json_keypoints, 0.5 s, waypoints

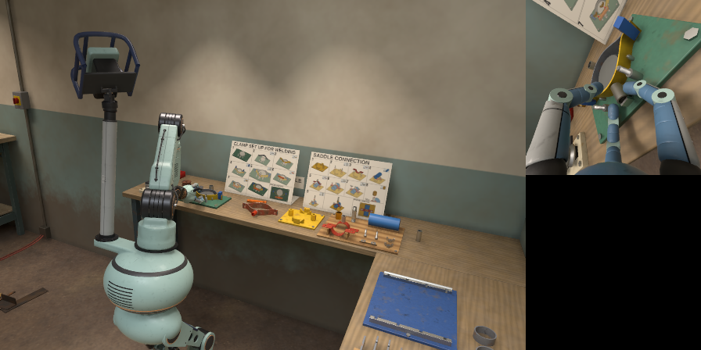R 494 176 898, 91 0 -41, -41 0 -91, 35, tips 0 -25 146, 22 12 146, -23 13 147. Base. Camera -1127 -937 1685, 86 39 -32, 42 -91 3
{"arm": {"points": [384.5, 175.7, 946.2, 505.3, 175.9, 922.6, 483.0, 175.6, 872.4], "thumb": [0.0, -25.3, 146.4], "index": [22.0, 12.2, 146.3], "middle": [-22.5, 13.0, 146.7]}, "base": [0.0, 0.0, 0.000]}

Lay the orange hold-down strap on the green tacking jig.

{"arm": {"points": [413.0, 158.2, 1008.9, 529.2, 120.4, 993.3, 509.7, 122.2, 941.8], "thumb": [0.0, -25.0, 146.3], "index": [22.0, 11.4, 145.9], "middle": [-22.4, 12.2, 146.2]}, "base": [0.0, -0.1, 0.000]}
